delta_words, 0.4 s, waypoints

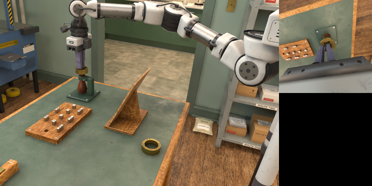R -214 357 943, 1 100 0, 33 0 94, 10. Base. Camera 497, 3 44 90, 100 -8 0

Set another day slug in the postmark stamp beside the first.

R down 1 near 1 tipaway 0 open 15 B500500500
